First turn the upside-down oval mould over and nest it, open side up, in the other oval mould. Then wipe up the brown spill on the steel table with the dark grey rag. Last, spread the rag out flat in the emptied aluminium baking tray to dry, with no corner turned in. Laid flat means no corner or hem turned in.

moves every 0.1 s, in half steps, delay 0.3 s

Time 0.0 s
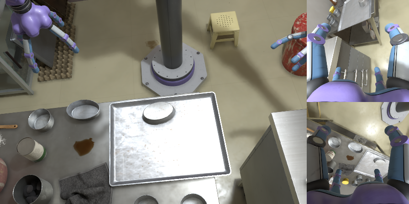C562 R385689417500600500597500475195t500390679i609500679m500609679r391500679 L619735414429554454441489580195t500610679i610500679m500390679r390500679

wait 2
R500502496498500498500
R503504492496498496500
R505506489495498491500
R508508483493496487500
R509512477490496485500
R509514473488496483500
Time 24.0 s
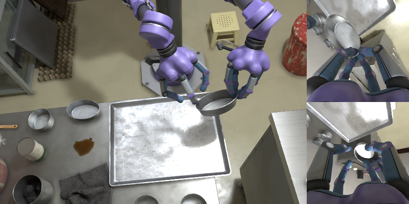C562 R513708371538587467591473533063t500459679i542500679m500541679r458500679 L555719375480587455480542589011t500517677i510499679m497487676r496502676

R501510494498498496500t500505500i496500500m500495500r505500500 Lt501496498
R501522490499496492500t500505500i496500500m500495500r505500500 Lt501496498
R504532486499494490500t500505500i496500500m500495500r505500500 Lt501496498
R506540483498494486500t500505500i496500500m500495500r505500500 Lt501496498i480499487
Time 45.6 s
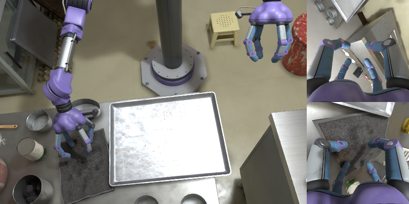C562 R397764343510581443439459432091t500445679i556500679m500556679r446499679 L581704402497571429475568569070t500544679i544500679m500455679r455500679

R483506486494506501500
R491504457482504500500r495500501
R494502445476502499500
R497490455480502500500
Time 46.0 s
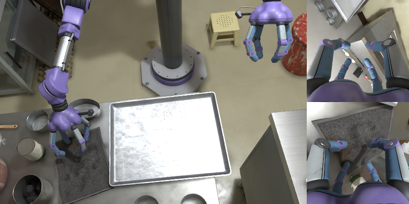C562 R392765345506584446435462434092t500444679i556500679m500556679r445500679 L581704402497571429475568569070t500544679i544500679m500455679r455500679

R501476472486502500500
R508466487492508499500
R512468497498516500500t500501500r502500500
R524478503502526500500t500502499r503500499
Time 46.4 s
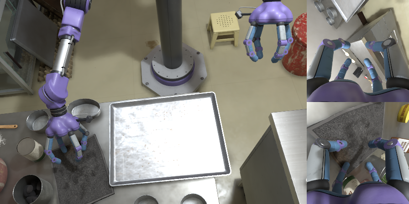C562 R391763336506576435434455440093t500443679i556500679m500556679r442500679 L581704402497571429475568569070t500544679i544500679m500455679r455500679

R532488506504532498500
R531492508506536499500
R531494508506538499500
R534492506504538500500
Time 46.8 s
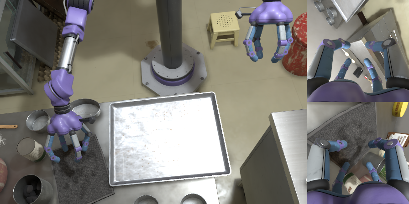C562 R394757335497576435426455451092t500444679i556500679m500556679r443500679 L581704402497571429475568569070t500544679i544500679m500455679r455500679

R534492506504536500500
R530492505504534500500
R524494505504528498500
R518496504504520498500
